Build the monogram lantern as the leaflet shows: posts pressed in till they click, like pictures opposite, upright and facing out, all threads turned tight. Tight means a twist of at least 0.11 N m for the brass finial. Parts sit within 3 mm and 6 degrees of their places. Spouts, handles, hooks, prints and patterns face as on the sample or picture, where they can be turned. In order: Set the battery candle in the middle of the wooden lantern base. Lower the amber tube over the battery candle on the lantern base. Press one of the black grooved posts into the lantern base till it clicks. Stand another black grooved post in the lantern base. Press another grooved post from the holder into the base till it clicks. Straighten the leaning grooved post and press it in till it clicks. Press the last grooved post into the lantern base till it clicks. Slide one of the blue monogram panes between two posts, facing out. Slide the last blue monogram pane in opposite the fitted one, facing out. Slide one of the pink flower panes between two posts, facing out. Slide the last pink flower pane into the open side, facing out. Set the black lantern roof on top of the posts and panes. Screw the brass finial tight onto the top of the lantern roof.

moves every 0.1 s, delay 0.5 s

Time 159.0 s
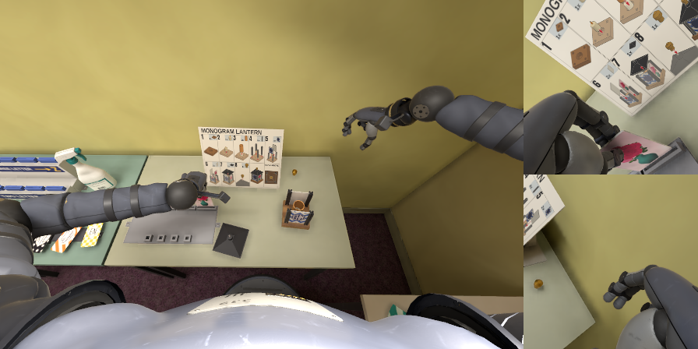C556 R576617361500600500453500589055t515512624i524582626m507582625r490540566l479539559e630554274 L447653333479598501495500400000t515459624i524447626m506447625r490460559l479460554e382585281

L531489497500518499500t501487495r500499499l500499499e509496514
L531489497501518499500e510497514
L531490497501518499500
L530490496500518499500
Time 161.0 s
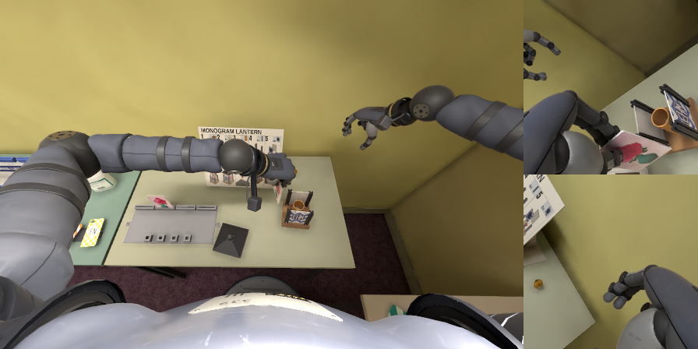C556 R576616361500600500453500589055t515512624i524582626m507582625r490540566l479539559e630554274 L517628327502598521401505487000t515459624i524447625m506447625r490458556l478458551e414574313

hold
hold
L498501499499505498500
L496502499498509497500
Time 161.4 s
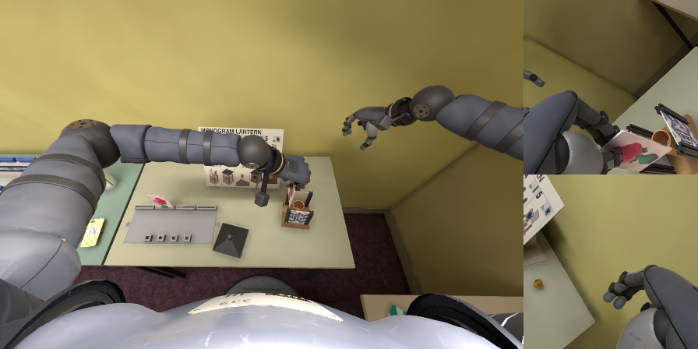C556 R576617361500600500453500589055t515512624i524582626m507582625r490540566l479539559e630554274 L526631326506598520400506503000t515459624i524447625m506447625r490458556l478458551e420573316

L497502500499506498500
hold
hold
hold
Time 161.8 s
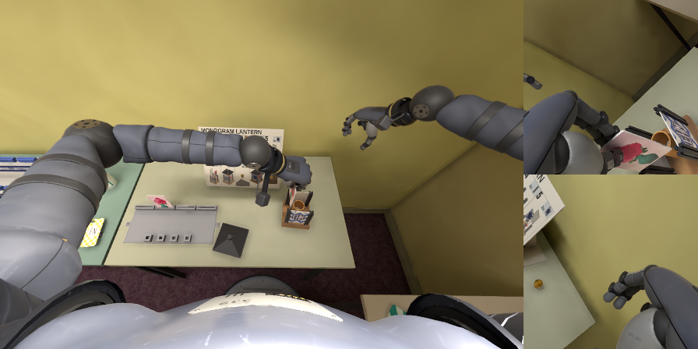C556 R576616361500600500453500589055t515512624i524582626m507582625r490540566l479539559e630554274 L526631327506598520400506504000t515459624i524447625m506447625r490458556l478458551e420573316

hold
L500500500501501500500
L500502500
L500505500500500500500
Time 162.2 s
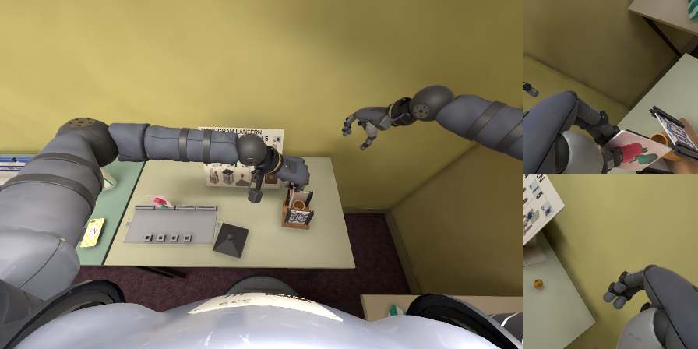C556 R576616361500600500453500589055t515512624i524582626m507582625r490540566l479539559e630554274 L525632326511598518401509512000t515459624i524447625m506447625r490458556l478458551e419572316

L500506500
L500506500
L499504500
hold
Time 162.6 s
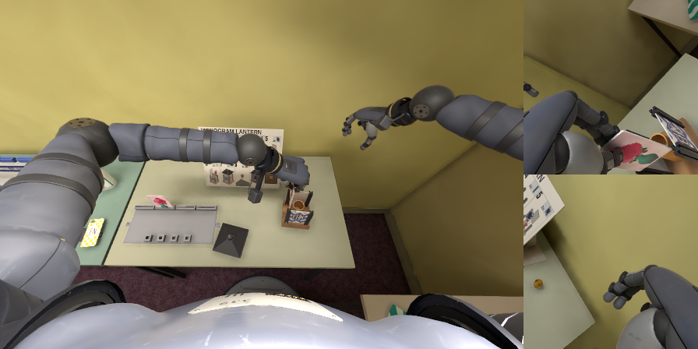C556 R576616361500600500453500589055t515512624i524582626m507582625r490540566l479539559e630554274 L525632326511598519401509513000t515459624i524447625m506447625r490458556l478458551e419572316

hold
hold
L500504499i498508497r500499500
L500509500
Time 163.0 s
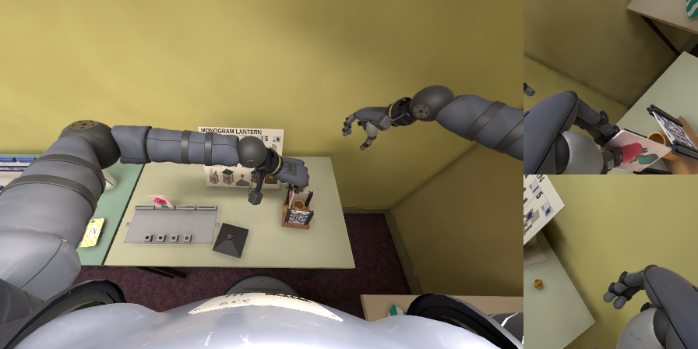C556 R576616361500600500453500589055t515512624i524582626m507582625r490540566l479539559e630554274 L525635326511598519401509513000t515459624i524447625m506447625r490458556l478458551e419573315

L500518500
L500526500
L500533500
L500536500
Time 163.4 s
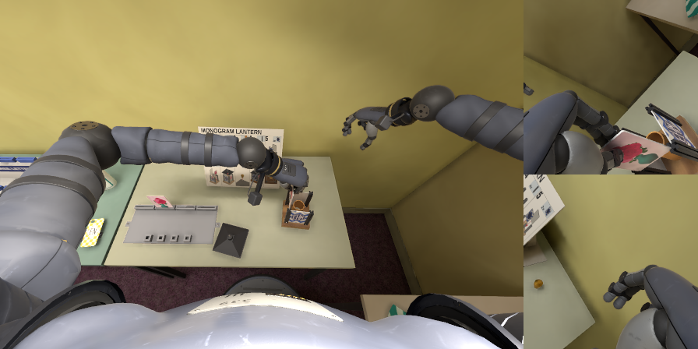C556 R576616361500600500453500589055t515512624i524582626m507582625r490540566l479539559e630554274 L525636326511598519401509513000t515460624i524447625m506447625r490457556l478458551e419574315

L500534499
L500529499
L500520500e506507498
L500512500
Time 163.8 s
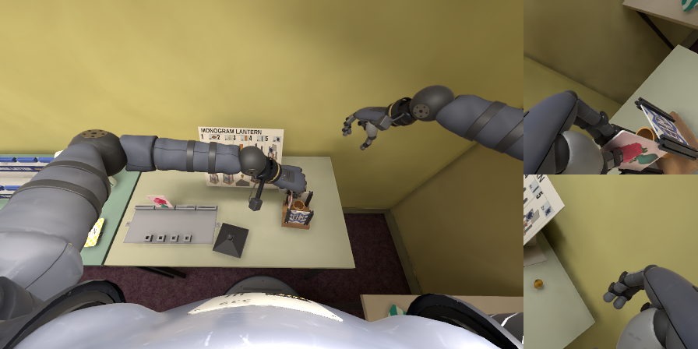C556 R576616361500600500453500589055t515512624i524582626m507582625r490540566l479539559e630554274 L525645326511598518401509513000t514460624i524448625m506447625r490457556l478458551e420577314

L500505500
hold
hold
Lt501493498i499504499m500503499
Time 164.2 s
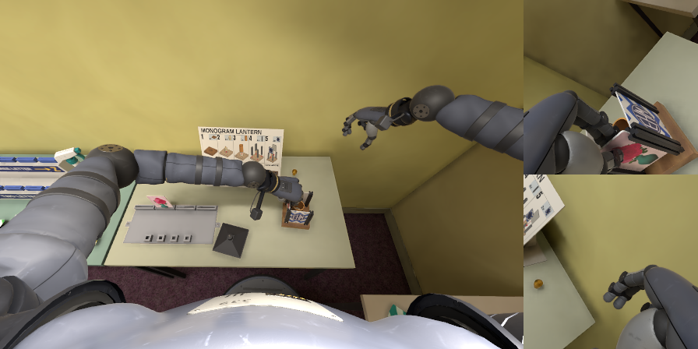C556 R576616361500600500453500589055t515512624i524582626m507582625r490540566l479539559e630554274 L525659326511598518401509513000t514460624i524448625m506447625r490457556l478458551e423585312

L500499500t500501500i500501500m500501500
L500498500t500502500i500499500m500499500
L500497500t500502500i500497500m500497500
L500493500t500503500i500496500m500496500
L499488500t500507500i500491500m500492500r500501502l500501501
L499485500t501515500i500484500m500485500r500500504l501503503
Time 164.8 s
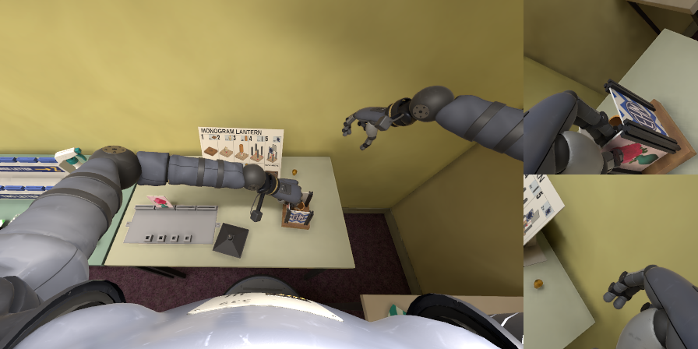C556 R576617361500600500453500589055t515512624i524582626m507582625r490540566l479539559e630554274 L525661326511598519401509513000t514460624i524447626m506447625r490457556l478458551e423586312

L497483500500501501500m500487500r500501504l500501504
L487478501499505501500r500503504l501502504
L473476502498509501500r500502504l501501505
L460485503497513502500r500501505
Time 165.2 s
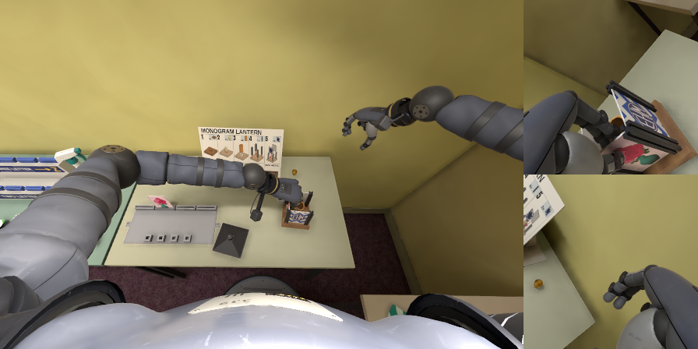C556 R576617361500600500453500589055t515512624i524582626m507582625r490540566l479539559e630554274 L525659326511598519401509513004t514463624i524445626m506444625r490457556l478458551e423586312

L451495504496516502500l500499503
L448500505495518502500l500500502
L448502503495519502500r500500501
L449503503496519503500
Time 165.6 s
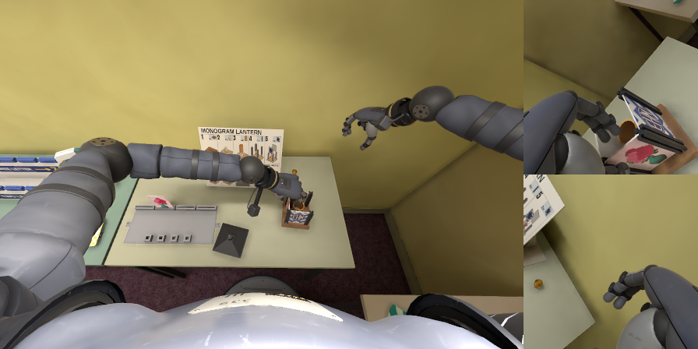C556 R576617361500600500453500589055t515512624i524582626m507582625r490540566l479539559e630554274 L521650327511598517402508518033t515477624i524429626m506429625r490460561l478461555e417576314

L449503503496518504500
L449502504496518504500e487495493
L449503504497518504500e490492496
L448503504497518504500
